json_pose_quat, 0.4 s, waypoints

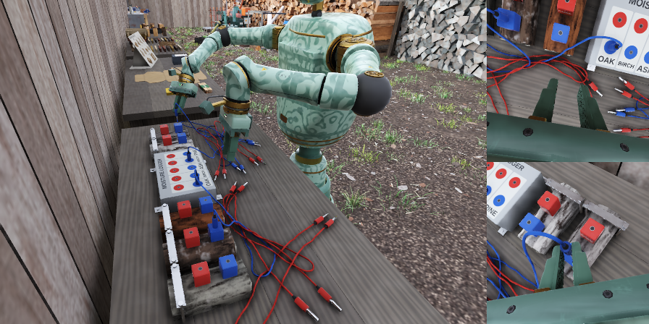R 557 -198 148, 43 45 -78, 73 -68 1, 12. L 488 335 205, 17 1 -99, 0 -100 -1, 28. Base. Camera 675 979 578, -29 -81 -51, -94 33 0
{"right": {"position": [0.557, -0.198, 0.148], "rotation": [0.126, -0.865, -0.380, -0.303], "gripper": 0.012}, "left": {"position": [0.488, 0.335, 0.205], "rotation": [0.003, -0.996, 0.000, -0.085], "gripper": 0.028}, "base": [0.000, 0.000, 0.000]}

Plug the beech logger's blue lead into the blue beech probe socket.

{"right": {"position": [0.557, -0.200, 0.133], "gripper": 0.000}, "left": {"position": [0.488, 0.335, 0.206]}}
